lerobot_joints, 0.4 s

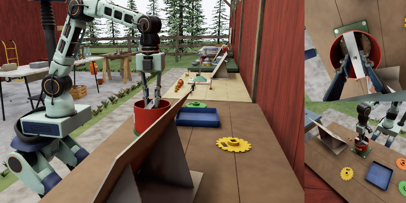R joints -9 22 -27 88 10 72 71, 520 -99 168, 1 0 -100, 100 0 1, 26. Torso joints 224. Base. Camera 762 -947 417, -26 93 -27, 96 27 -2
{"j1.pos": -8.8, "j2.pos": 21.6, "j3.pos": -26.7, "j4.pos": 88.4, "j5.pos": 10.1, "j6.pos": 71.9, "j7.pos": 70.7, "grip.pos": 19, "t1.pos": 224.2, "forward.pos": 0.0, "left.pos": 0.0, "turn_left.pos": 0.0}

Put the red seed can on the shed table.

{"j1.pos": -8.8, "j2.pos": 20.7, "j3.pos": -26.9, "j4.pos": 85.5, "j5.pos": 9.6, "j6.pos": 75.6, "j7.pos": 71.1, "grip.pos": 0, "t1.pos": 224.2, "forward.pos": 0.1, "left.pos": 0.0, "turn_left.pos": 0.0}
